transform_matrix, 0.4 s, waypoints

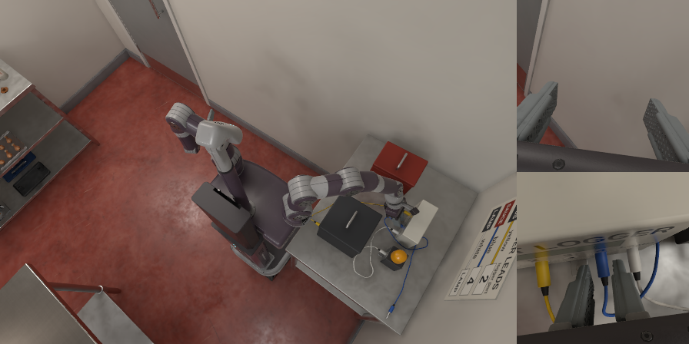R 315 -561 65, -13 -48 -87, -99 0 15, 23. L 204 488 179, 83 50 -25, 56 -78 28, 94. Base. Camera -250 -379 1451, 26 31 -91, 60 -79 -10
right matrix: 0.073 -0.989 -0.128 0.315 -0.876 -0.002 -0.482 -0.561 0.477 0.147 -0.867 0.065; gripper: 0.023
left matrix: 0.057 0.562 0.825 0.204 0.374 -0.778 0.504 0.488 0.926 0.280 -0.255 0.179; gripper: 0.094
base: 0.000 0.000 0.000

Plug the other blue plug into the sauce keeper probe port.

right matrix: 0.043 -0.989 -0.143 0.305 -0.877 0.032 -0.480 -0.557 0.480 0.146 -0.865 0.130; gripper: 0.026
left matrix: 0.056 0.562 0.826 0.204 0.375 -0.778 0.504 0.489 0.925 0.281 -0.254 0.178
base: 0.000 0.000 -0.001
